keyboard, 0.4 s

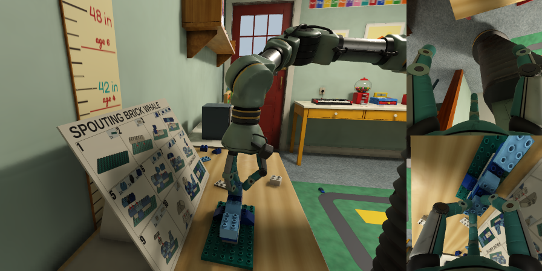R 86 244 453, -2 100 2, -97 -3 24, 22, tips 0 -12 144, 21 9 146, -20 9 146. L 328 9 241, 0 100 0, -11 0 99, 142, tips 0 82 147, 71 -41 147, -71 -41 147. Base. Camera 334, 0 27 96, 100 0 0

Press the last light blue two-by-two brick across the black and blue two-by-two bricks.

R> d1 f4 x15
